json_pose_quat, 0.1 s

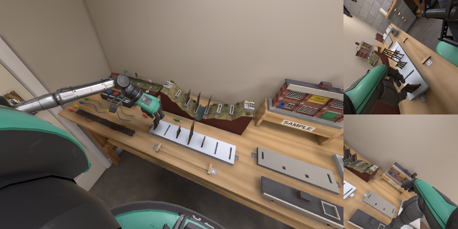R 392 -306 1268, 0 0 -100, 100 0 0, 96, tips 15 -12 123, 21 106 124, 4 106 125, -13 107 122, -28 104 102. L 427 279 971, 27 -1 -96, 1 100 0, 18, tips 15 -30 124, 24 -63 126, 6 -63 125, -10 -40 66, -21 -39 59. Base. Head 24 46. Camera 82 33 1437, 62 28 -73, 41 -91 -1
{"right": {"position": [0.392, -0.306, 1.268], "rotation": [0.000, -0.707, -0.707, 0.000], "gripper": 0.096, "thumb": [0.015, -0.012, 0.123], "index": [0.021, 0.106, 0.124], "middle": [0.004, 0.106, 0.125], "ring": [-0.013, 0.107, 0.122], "little": [-0.028, 0.104, 0.102]}, "left": {"position": [0.427, 0.279, 0.971], "rotation": [0.135, 0.005, 0.991, -0.003], "gripper": 0.018, "thumb": [0.015, -0.030, 0.124], "index": [0.024, -0.063, 0.126], "middle": [0.006, -0.063, 0.125], "ring": [-0.010, -0.040, 0.066], "little": [-0.021, -0.039, 0.059]}, "base": [0.000, 0.000, 0.000], "head": [0.419, 0.803]}

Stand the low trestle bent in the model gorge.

{"left": {"position": [0.426, 0.279, 0.955], "gripper": 0.014, "thumb": [0.015, -0.033, 0.124], "index": [0.024, -0.061, 0.125], "middle": [0.006, -0.062, 0.125]}}
